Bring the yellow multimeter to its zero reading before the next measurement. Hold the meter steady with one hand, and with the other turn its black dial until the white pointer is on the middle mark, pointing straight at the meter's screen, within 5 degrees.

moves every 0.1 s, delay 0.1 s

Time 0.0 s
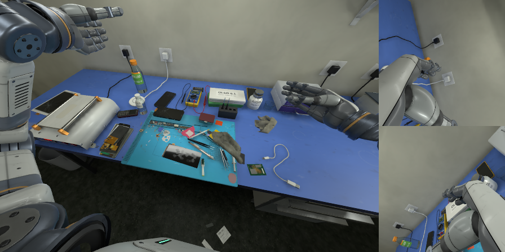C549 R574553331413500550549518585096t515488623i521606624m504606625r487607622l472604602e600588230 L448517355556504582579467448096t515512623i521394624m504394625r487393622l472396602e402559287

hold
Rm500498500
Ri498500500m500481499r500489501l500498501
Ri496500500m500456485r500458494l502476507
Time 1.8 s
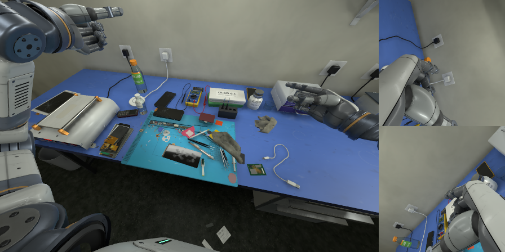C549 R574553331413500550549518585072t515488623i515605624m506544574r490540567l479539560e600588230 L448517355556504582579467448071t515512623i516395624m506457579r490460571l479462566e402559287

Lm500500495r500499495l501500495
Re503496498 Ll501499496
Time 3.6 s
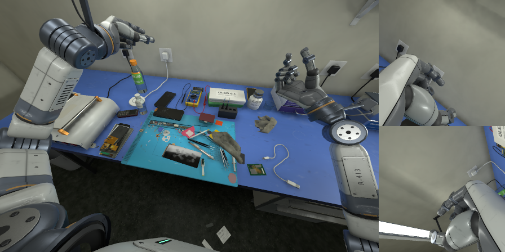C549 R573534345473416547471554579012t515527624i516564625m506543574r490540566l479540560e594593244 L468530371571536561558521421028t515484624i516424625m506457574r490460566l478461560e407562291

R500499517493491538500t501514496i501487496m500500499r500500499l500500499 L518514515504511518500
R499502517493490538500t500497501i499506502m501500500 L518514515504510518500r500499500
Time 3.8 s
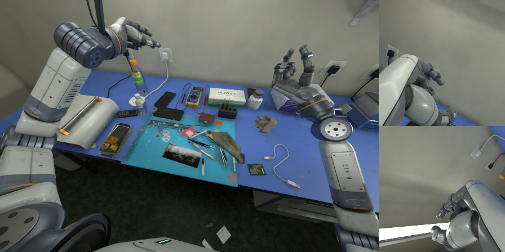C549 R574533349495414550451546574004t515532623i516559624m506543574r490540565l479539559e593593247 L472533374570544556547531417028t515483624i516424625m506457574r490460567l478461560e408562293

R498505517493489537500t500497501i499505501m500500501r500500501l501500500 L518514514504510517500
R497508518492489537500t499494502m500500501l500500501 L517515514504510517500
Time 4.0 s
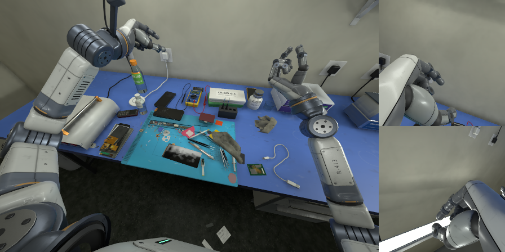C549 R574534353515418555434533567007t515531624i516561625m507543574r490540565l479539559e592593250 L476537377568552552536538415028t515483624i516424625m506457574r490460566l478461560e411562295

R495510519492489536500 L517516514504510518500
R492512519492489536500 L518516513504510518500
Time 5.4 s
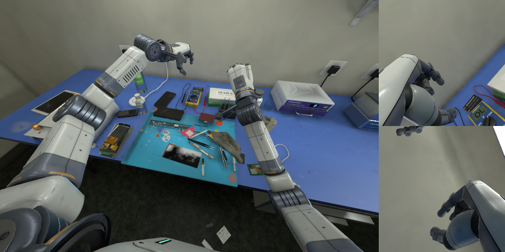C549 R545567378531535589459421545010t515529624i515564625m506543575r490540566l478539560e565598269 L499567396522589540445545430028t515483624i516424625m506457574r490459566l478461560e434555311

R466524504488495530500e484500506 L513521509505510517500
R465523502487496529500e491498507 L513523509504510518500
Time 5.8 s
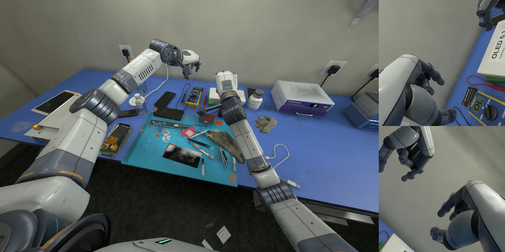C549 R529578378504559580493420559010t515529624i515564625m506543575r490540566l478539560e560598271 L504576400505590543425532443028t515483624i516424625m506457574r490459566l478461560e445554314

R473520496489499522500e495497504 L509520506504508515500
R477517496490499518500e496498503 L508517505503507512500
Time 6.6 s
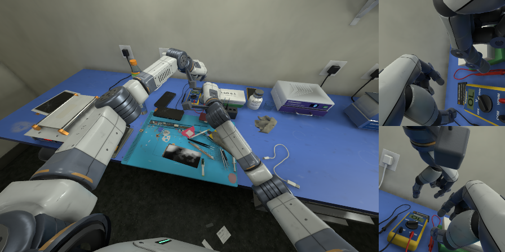C549 R515589375479571567519436574010t515529624i515564625m506543575r490540566l478539560e558596274 L508587403490587549411514456028t515483624i516424625m506457574r490459566l478461560e456553315

L500500500
R500501500 L501501500
R500506500e499506500 L500507500e500506500
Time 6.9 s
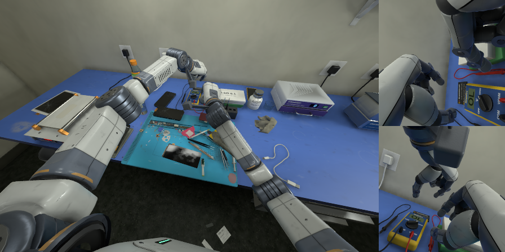C549 R515589375479571567519436574010t515529624i515564625m506543575r490540566l478539560e558597273 L508587403490587549411514456028t515483624i516424625m506457574r490459566l478461560e456553315

R500514500e499514500 L500515500e500515500
R500521500e500520500 L500522500e500521500
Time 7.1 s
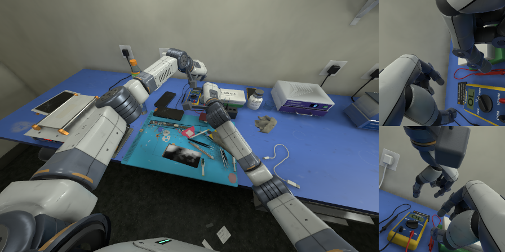C549 R515589375479571567519436574010t515529624i515564625m506543575r490540566l478539560e558598273 L508587403489587548411514456028t515483624i516424625m506457574r490459566l478461560e456554315

R500525500e500522499 L500524500e500523500
R500524500e499522499 L500523500e500522500
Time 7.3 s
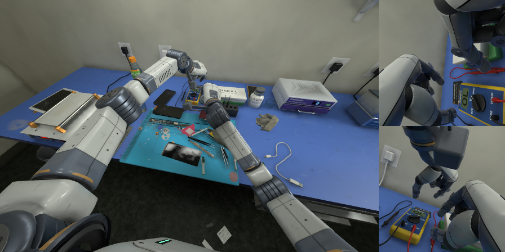C549 R515590375479571567519436574010t515529624i515564625m506543575r490540566l478539560e558598273 L508588403490587548411514456028t515483624i516424625m506457574r490459566l478461560e456555314

R500520500e499520500 L500519500e500520500
R500513500e500517503 L500514500e500516500
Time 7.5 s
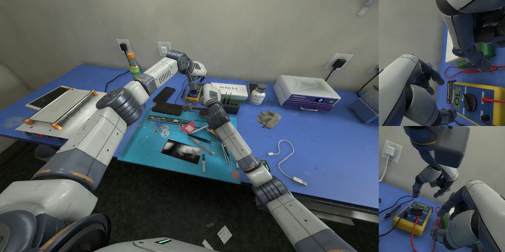C549 R515590375480571567519436574010t515529624i515564625m506543575r490540566l478539560e558598273 L508588403490587548411514456028t515483624i516424625m506457574r490459566l478461560e456555314

R500505500e501510503 Le500509500
hold
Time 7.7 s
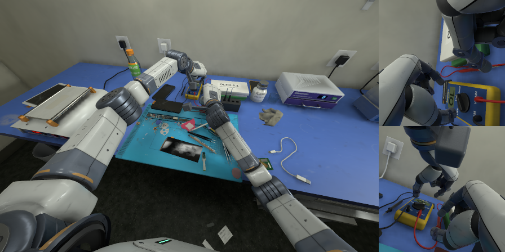C549 R515589375479571567519436574010t515529624i515564625m506543575r490540566l478539560e558597274 L508587403490587548411514456028t515483624i516424625m506457574r490459566l478461560e456553315

hold
hold
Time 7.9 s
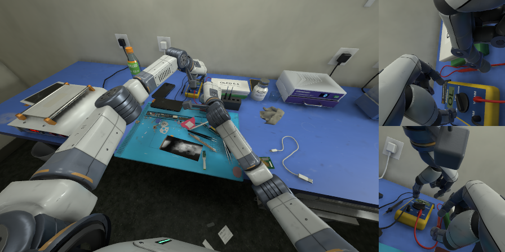C549 R515588375479571567519435574010t515529624i515564625m506543575r490540566l478539560e558596274 L508586403490587549412514456028t515483624i516424625m506457574r490459566l478461560e456553315

hold
R497503511 L499501500
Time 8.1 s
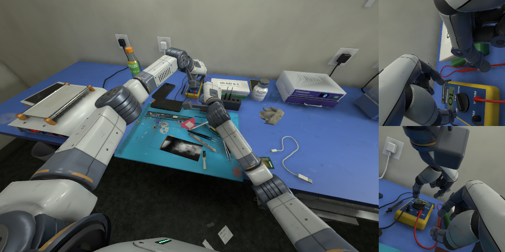C549 R515588375479571567519436574010t515529624i515564625m506543575r490540566l478539560e558596274 L508586403490587549412514456028t515483624i516424625m506457574r490459566l478461560e456553315

R493504521499500500500 L498502501
R491505523 L497502502
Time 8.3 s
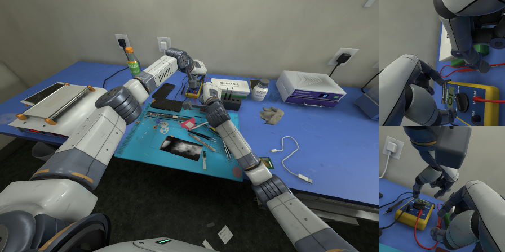C549 R514589378480571567519436574010t515529624i515564625m506543575r490540566l478539560e555594276 L508587403490587549411514456028t515483624i516424625m506457574r490459566l478461560e456553315

R492507520 L498502501500499500500
R494511516e494491509 L498501501
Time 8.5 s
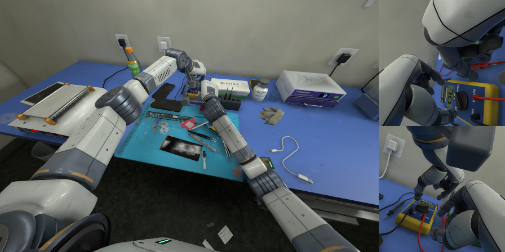C549 R512591383480572566519436575010t515529624i515564625m506543575r490540566l478539560e552592279 L507587403490587548412514455028t515483624i516424625m506457574r490459566l478461560e456553315

R496513511e499492507 L498502501
R499514506e499497503 L498501501
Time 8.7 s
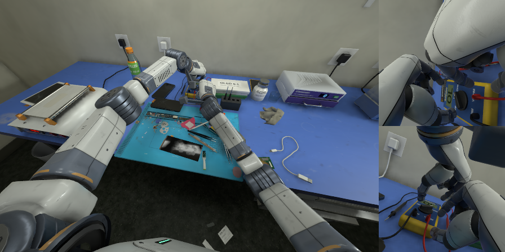C549 R511593386480572566519436575010t515529624i515564625m506543575r490540566l478539560e552590280 L507587403489587548412514455028t515483624i516424625m506457574r490459566l478461560e456553314

R499513503e498501500 L497502501
R499511501e499501499 L497502502501499501500
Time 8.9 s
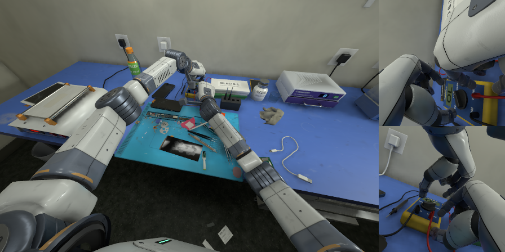C549 R511596387480572567519436575010t515529624i515564625m506543575r490540566l478539560e552591280 L506588404489587548412514455028t515483624i516424625m506457574r490459566l478461560e456554315

R500508500e501500500 L498501502
Re501500500 L499500501500500500500
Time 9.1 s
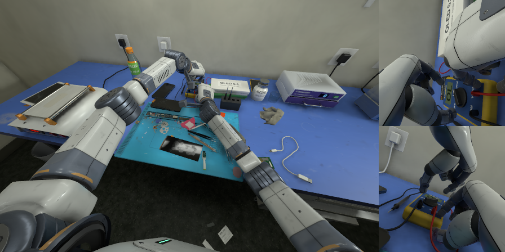C549 R510598387479571567519436574010t515529624i515564625m506543575r490540566l478539560e552591280 L505588404488586549412514454028t515483624i516424625m506457574r490459566l478461560e456554314

hold
R501504500499501499500
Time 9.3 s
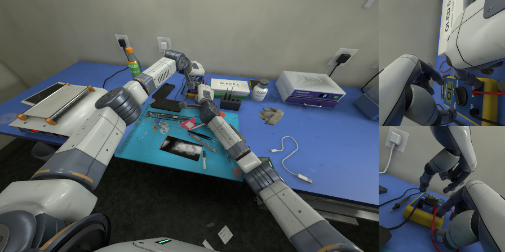C549 R510598387479571567519436574011t515529624i515565625m506543575r490540566l478539560e552591280 L505588404488586549412514454028t515483624i516424625m506457574r490459566l478461560e456554315

hold
Ri500498500
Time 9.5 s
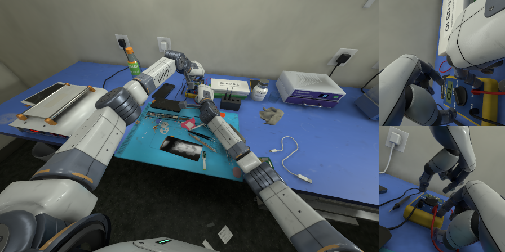C549 R510598387480571567519435574011t515529624i515566625m506543575r490540566l478539560e552591280 L505588404488587549412514454028t515483624i516424625m506457574r490459566l478461560e456554315

Rt500502500i500499500 L501501500
Rt500506499i500495499m500500499r500500499l501500499 L501505500500499500500
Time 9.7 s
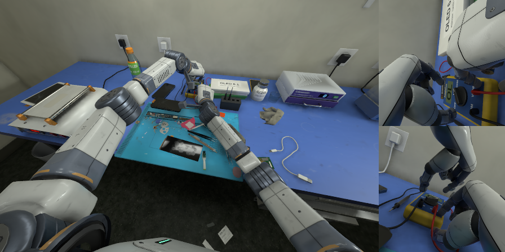C549 R510598387480571567519435574010t515529624i515566626m506543575r490540566l478539560e552591280 L505588404488586549412514454028t515483624i516424625m506457574r490459566l478461560e456554315

Rt501507498i501493498m500500497r500500497l501500497 L500509501
L500510501500499500500
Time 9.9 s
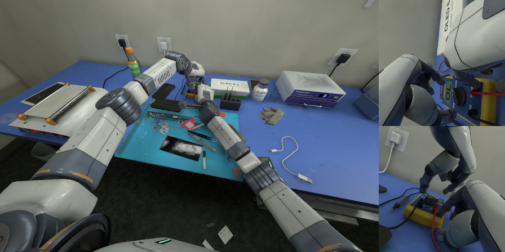C549 R510598387480571567519435574006t515534624i515566626m506544573r490540565l479539559e552591280 L505590404488586549412514454028t515483624i516424625m506457574r490459566l478461560e456555315

R501504501t500502499m500500497r500500497l500500497 L501508500
Rm500500497r500500497l500500498 L501507500
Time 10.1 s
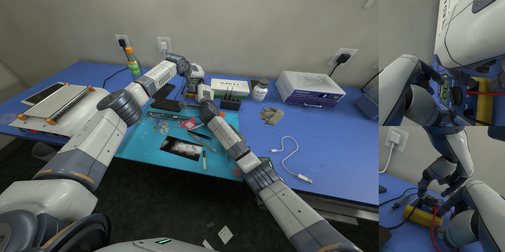C549 R511598387480571567519435574003t516536623i516565625m506544572r490540563l479539557e552591280 L505592404488586549413514453028t515483624i516424625m506457574r490459566l478461560e456556314

Rm500500497l500500498 L500505501
Rm500500497r500501498l500501498 L500503501
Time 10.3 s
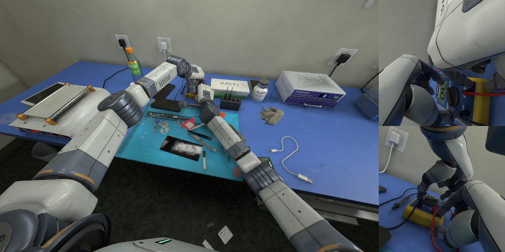C549 R511598388480571567519435574004t515536623i516565625m506544569r490540561l479539556e552591280 L505593404487586549413514453028t515483624i516424625m506457574r490459566l478461560e457556314

Rm500500497r500501498 L500501500
hold
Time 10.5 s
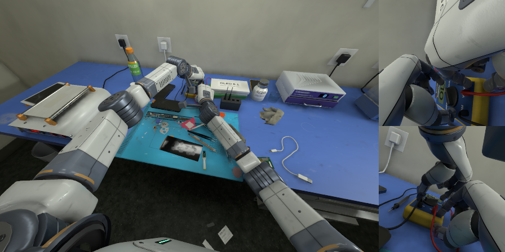C549 R511598388480571567519435574004t515536623i516565625m507544568r490541560l478540554e552591280 L506593404488586549413514453028t515483624i516424625m506457574r490459566l478461560e457556314

Rr500501499l500500499
Lt500494500i500506500
Lt500497500i500504500
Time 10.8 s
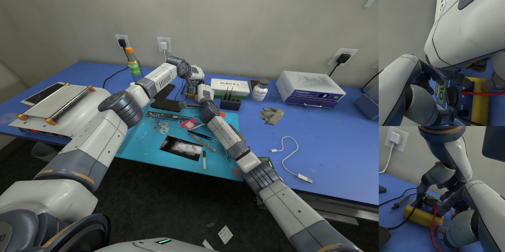C549 R511598388480571567519435574004t515536623i516565625m507544567r490541559l478540554e552591280 L506593404488586549413514453027t515483624i516424625m506457574r490459566l478461560e456556314

Lt500494499i500505499m500500499r500500499l500500499
Lt499496500i499504500m500500501r500501500l501500500
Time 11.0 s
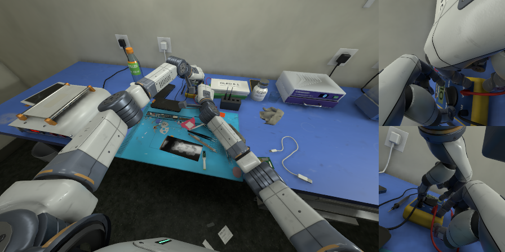C549 R511598388480571567519435574004t515536623i516565625m507544567r490542559l478540554e552591280 L505593404488586549413514453022t515479624i516428625m506457574r490459566l478461560e456556314

Li499504500m500500501
Lt500502500
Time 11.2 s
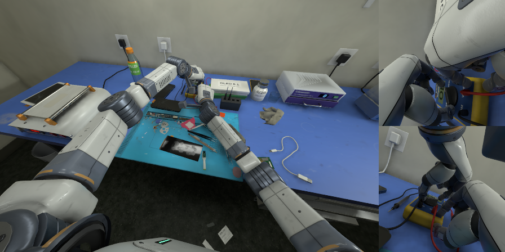C549 R511598388480571567519435574004t515536623i516565625m507544567r490542559l478540554e552591280 L505593404487586549413514453019t515477624i515430625m506457574r490460566l479461559e456556314

Li500505500
Lt500496499i500503499m500499500r500499499
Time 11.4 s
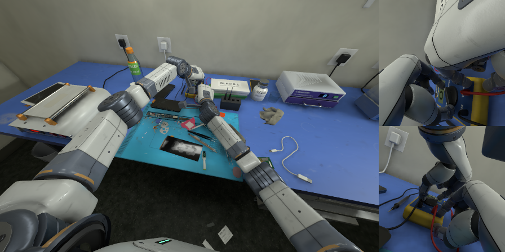C549 R511598388480571567519435574004t515536623i516565625m507544567r490542559l478540554e552591280 L505593404488586549413514453017t515477624i515433625m506456574r490460566l479461560e456556314

Lt501491499i501507499m500500498r500499498l500500498
Lt501487498i502510497m500500497r500500497l500500497
L500500501499499500500m500500497r500500497
L500500501497494498500t500488498i501511497m500500497r500500497l501500497
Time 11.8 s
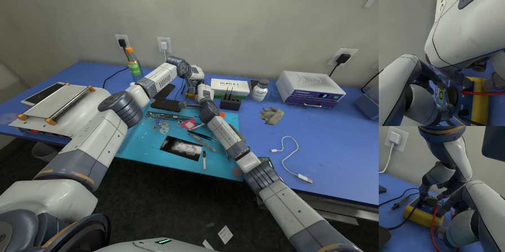C549 R511598388480571567519435574004t515536623i516565625m507544567r490542559l478540554e552591280 L505593404487586549413514453015t515476624i516434625m506457572r490460564l479461557e457556314

L501500501494489496500m500500497r500500497
L500500502491485494500t501488498m500500497r500500497l501499498
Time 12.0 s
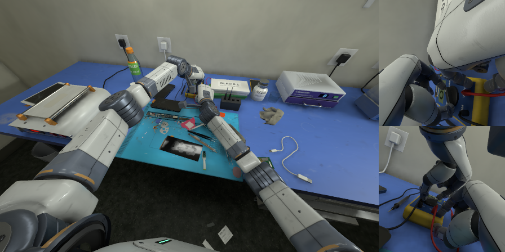C549 R511598388480571567519435574004t515536623i516565625m507544567r490542559l478540554e552591280 L505593404487588545416514447015t515475624i515434625m506456570r491460562l479461556e459555314

L500500503490483492500i501509498m500500497r500500497l500500498
L500500503490481491500
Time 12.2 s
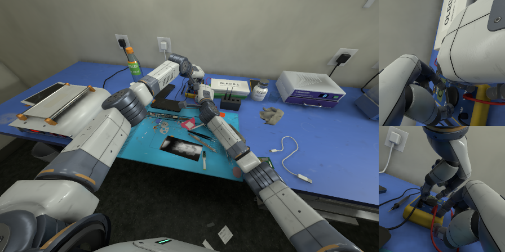C549 R511598388480571567519435574004t515536623i516565625m507544567r490542559l478540554e552591280 L505593405486592537424514437015t514476625i515435625m506456568r491460560l480460555e463553314

L500500502491481491500t502488497m500500497r499499497l500500498
L499500502492481490500
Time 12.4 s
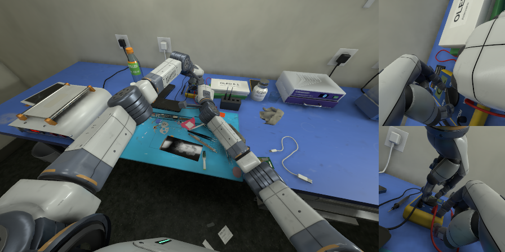C549 R511598388480571567519435574004t515536623i516565625m507544567r490542559l478540554e552591280 L505593405488595528435514426015t514476625i515435625m506456567r491460559l479461554e467551314

L499501502493481489500m500500497l500499498
L499501502493481488500
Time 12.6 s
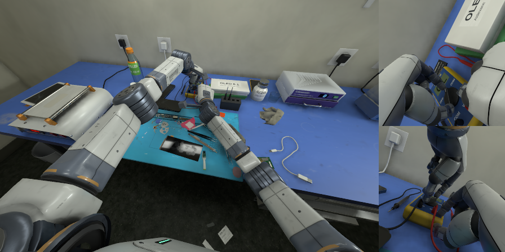C549 R511598388480571567519435574004t515536623i516565625m507544567r490542559l478540554e552591280 L505593405493597521447514416015t515475624i515434625m506456565r490459557l479460552e471549313

L499501501494482488500m500499498r500499499l500499499e507497498
L499501501496484490500
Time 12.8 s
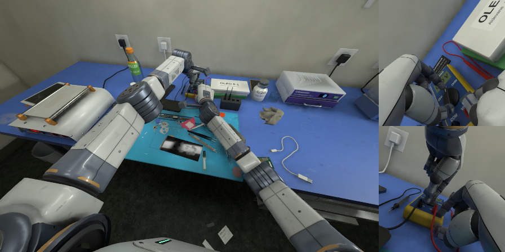C549 R511598388480571567519435574004t515536623i516565625m507544567r490542559l478540554e552591280 L505593405499599516461514409015t514475624i515435625m506456564r490459557l479460552e473548313

L499501501497487492500
R500504500 L499501501498493495500r500498499l500499500
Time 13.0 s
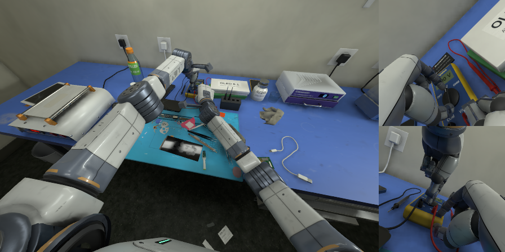C549 R511598388480571567519435574004t515536623i516565625m507544567r490542559l478540554e552591280 L505593405505599514473514405015t515475624i515435625m506455563r490459557l478459551e471549313

hold
L500502500500500500500
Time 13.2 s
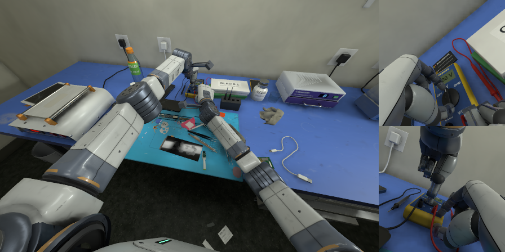C549 R511598388480571567519435574004t515536623i516565625m507544567r490542559l478540554e552591280 L505593405507599513477514404015t515475624i515435625m506455563r490458556l478459551e471549313

hold
hold
